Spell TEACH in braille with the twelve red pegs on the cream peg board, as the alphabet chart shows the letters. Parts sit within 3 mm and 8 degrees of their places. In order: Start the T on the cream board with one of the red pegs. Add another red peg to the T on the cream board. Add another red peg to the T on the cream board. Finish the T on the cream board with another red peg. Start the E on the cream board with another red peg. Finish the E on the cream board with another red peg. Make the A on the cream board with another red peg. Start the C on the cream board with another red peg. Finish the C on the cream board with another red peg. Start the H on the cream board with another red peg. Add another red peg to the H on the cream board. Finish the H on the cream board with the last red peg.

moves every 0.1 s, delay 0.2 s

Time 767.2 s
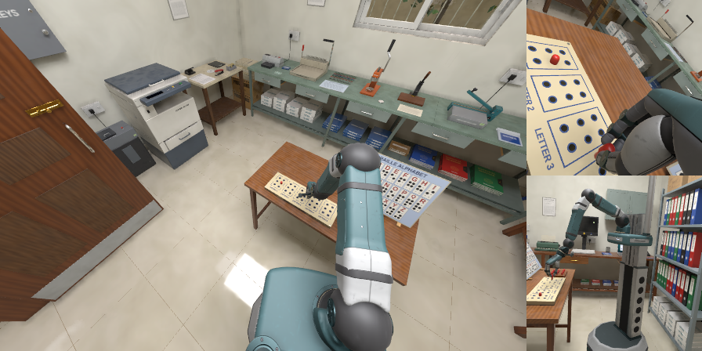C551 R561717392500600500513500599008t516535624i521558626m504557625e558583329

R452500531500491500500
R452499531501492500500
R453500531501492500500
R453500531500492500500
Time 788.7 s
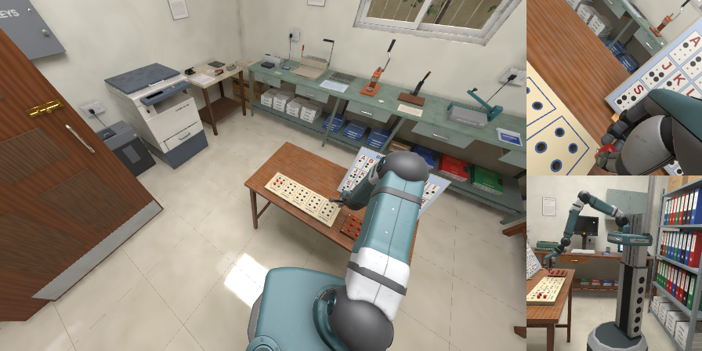C551 R603717377500600500544500590008t515534624i521557626m504557625e580582322

R455500532501490500500i499492497
R456500533501491500500
R456500532500491501500
R455500532500491500500t500509497i500494498
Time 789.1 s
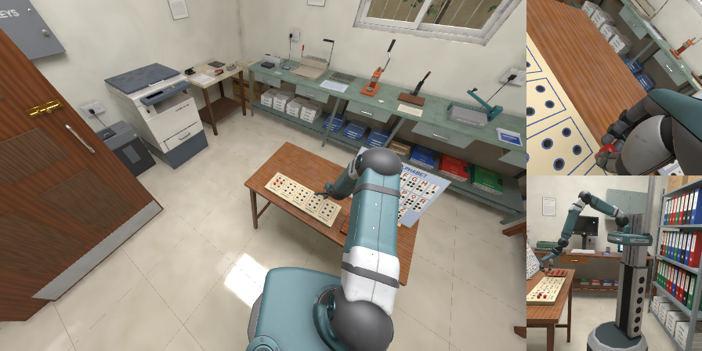C551 R585717391500600500529500596008t515534624i521557626m504557625e569584327

R455499532500491500500t500508498
R456500532500491500500t500509497
R456500532501492500500
R456500532501492500500t501510497i499493498
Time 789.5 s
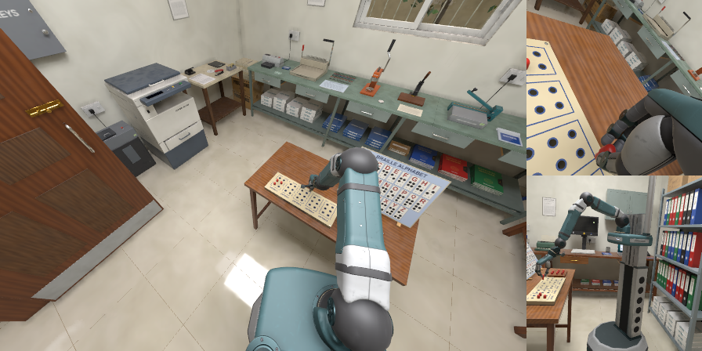C551 R566717405500600499516501599008t515534624i521557625m504557625e559589331

R456499532500492500500t501510497i499493497
R456500531500493500500t501511497i499492497
R460502528501494500500t501512496m501496498
R465503525501495500500i499492497
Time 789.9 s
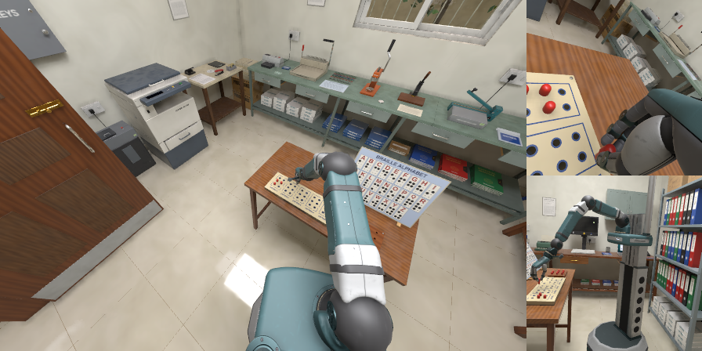C551 R548717419500600499503501600007t515534624i521557626m504557625e549596335

R475505518501496500500
R483506512t501510497i499493498
R492507506500499500500i500492497
R497507502t500508498i500493498m500497499
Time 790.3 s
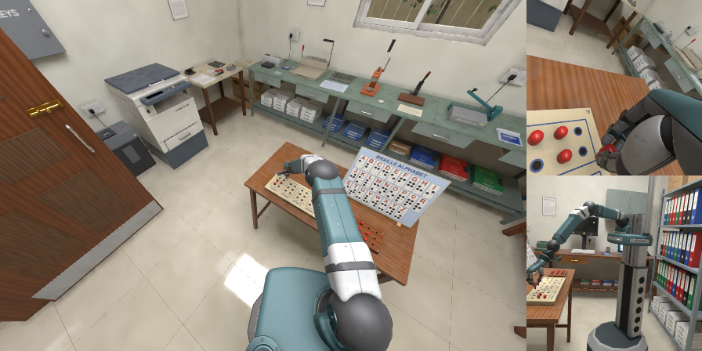C551 R534719429500600500495500600007t515535624i521557625m504557625e542606336

R499505499
Ri499494498
R500500500t501509497
hold
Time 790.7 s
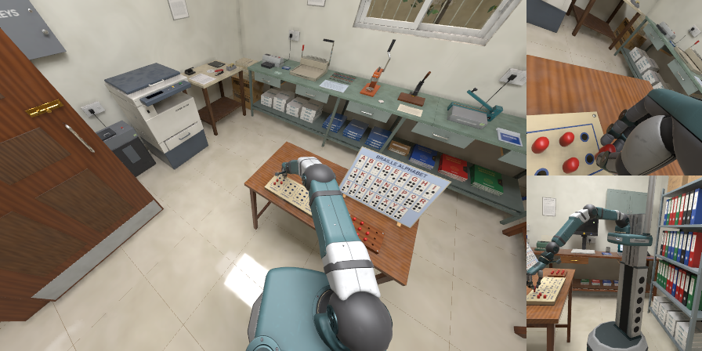C551 R532722431500600499494501600008t515534624i522556626m504557625e541610337

R500501500
R500506500
R500512501
R500515501
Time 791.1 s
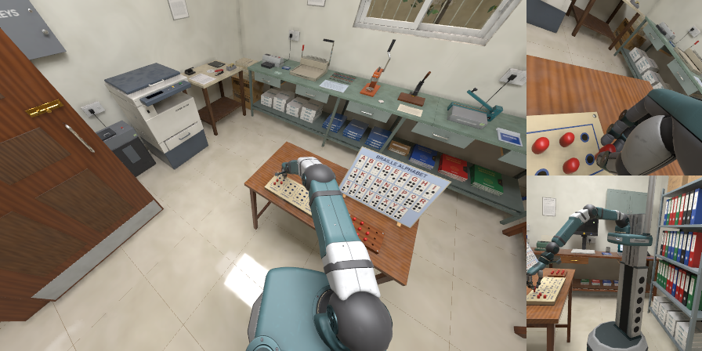C551 R532722431500600500494500600008t515535624i521556626m504558625e541610337

R500512501
R500507499
R500502500501500500500
hold
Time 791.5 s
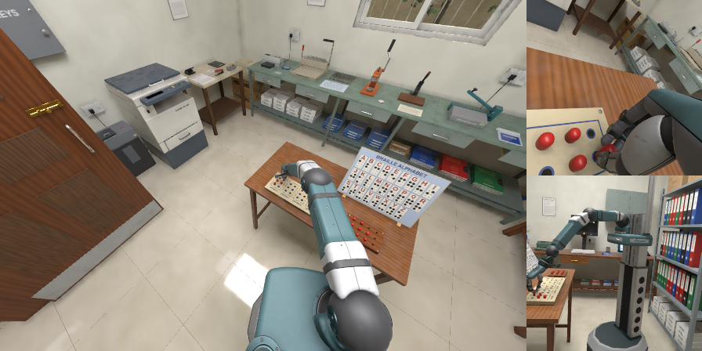C551 R531727431500600499494501600008t515535624i521556626m504558625e541616337

hold
R500506500t501506498i499496498m500498499
R500510499t500502500i500499500m500499500
R500508499t500499500i500501500m500501500
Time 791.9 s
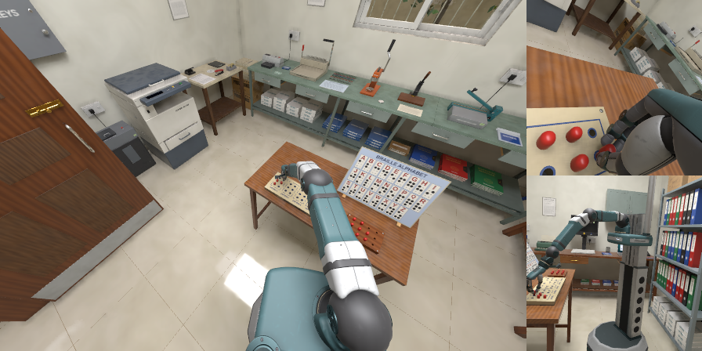C551 R531728431500600500494500600008t515535624i521556626m504558625e541616337

Rt500497500i500503500m500503500
R500500500t500496500i500504500m500505500
R500500501
Rt500499500i500505500m500504500
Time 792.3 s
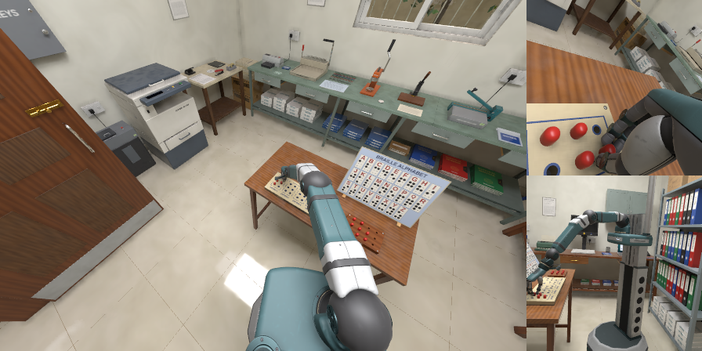C551 R531731431500600500494500600011t515533624i521558626m504559626e541619337

R500499501
R500490500i500502499
R501481499
R504474497500501500500
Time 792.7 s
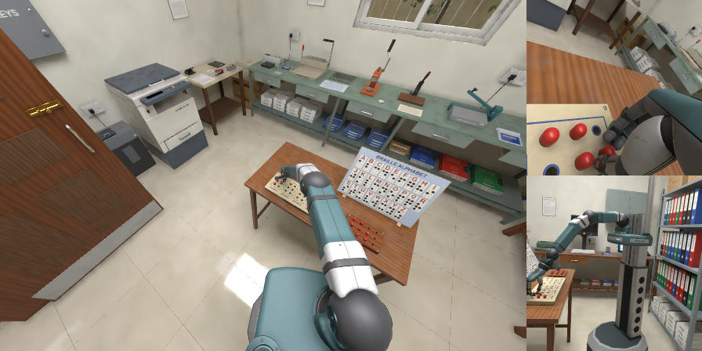C551 R531730431500600500494500600019t515530624i521564626m504564626e541619337

R509474492t500498501i500502501m500501500
R522482481499503500500
R534492470499506500500t500498500i500501500
R541497465500507500500
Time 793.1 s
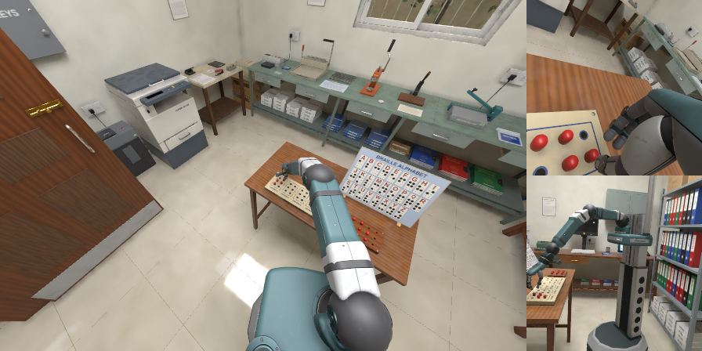C551 R533721430500600501495499600020t515530624i521564625m504565626e542608337

R542499464500507500500
R542500464499508500500
R543500464499508500500
R544500464499508500500
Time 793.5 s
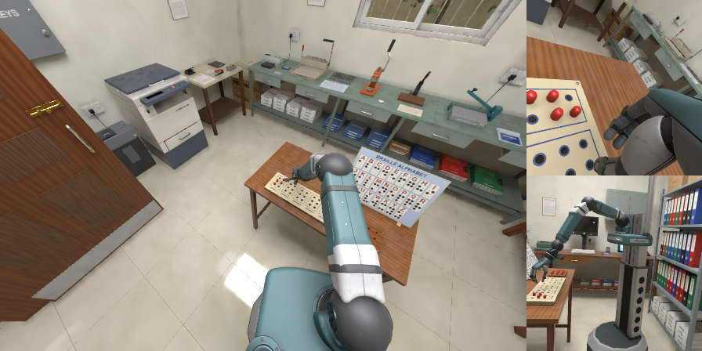C551 R549719416500600501504499600022t515528624i521565625m504565626e549595334

R543500464500508500500
R543501464500509500500
R543500464499509500500
R543500464499510500500
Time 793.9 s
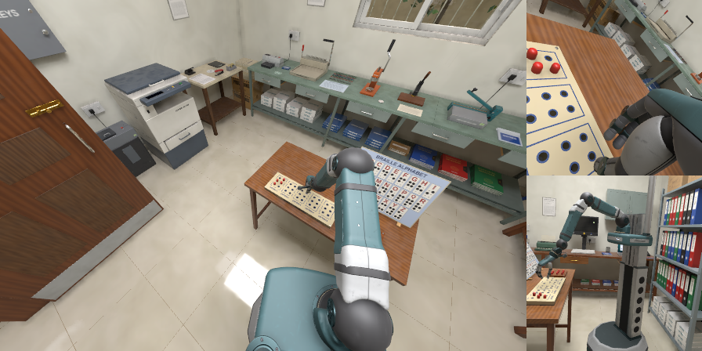C551 R566719401500600500517500599023t515528624i521565625m504565626e559588331

R544500464500510500500
R544501463500510500500
R544500463500511500500
R544500463499511500500
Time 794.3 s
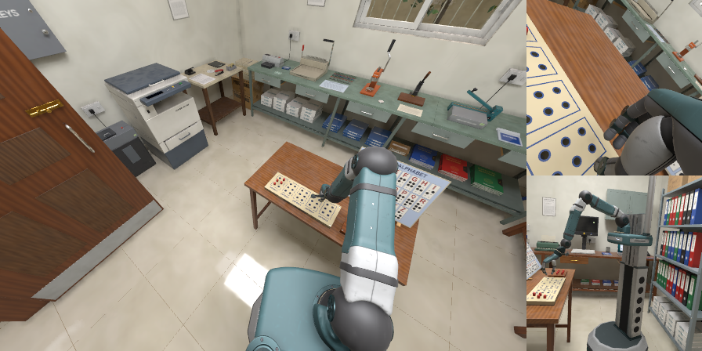C551 R584719385500600500531500595023t515528624i521565625m504565626e570584327

R543500464499511500500
R543500464500511500500
R544500463500512500500
R544500462500512500500
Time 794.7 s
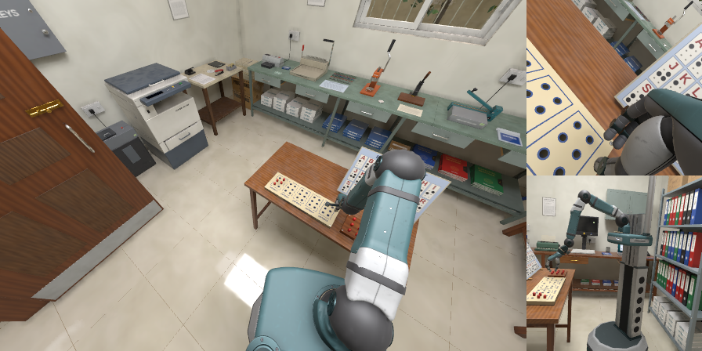C551 R602719370500600500546500589023t515528624i521565625m504565626e581581321

R544500462500512500500
R543501463500512500500
R542502464500512500500
R536505469500510500500
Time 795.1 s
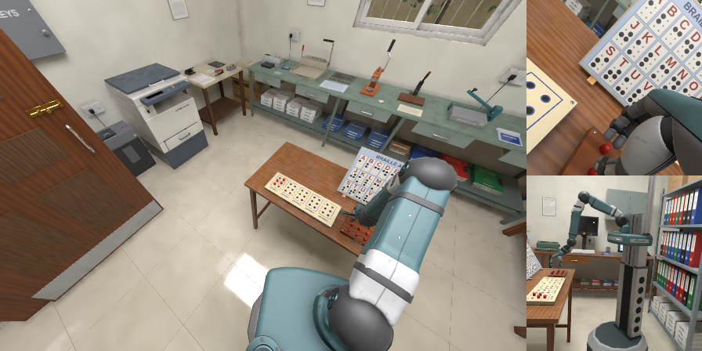C551 R620719354500600500561500579023t515528624i521565625m504565626e593580313

R527507476500507500500
R517506485500504499500
R510504492500502500500
R504502496
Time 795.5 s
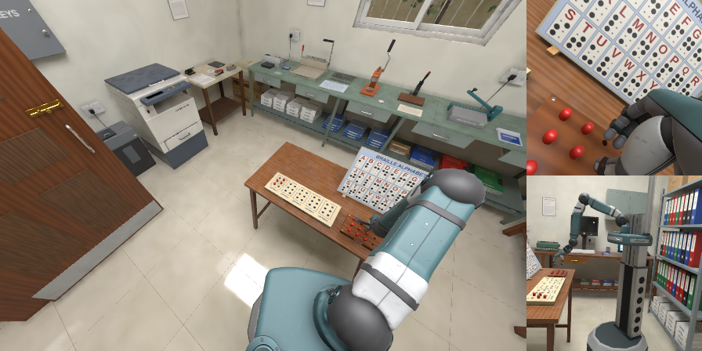C551 R634721342500600500573500569023t515528624i521565625m504565626e602582306

R501500498500500500500
hold
hold
R501508500
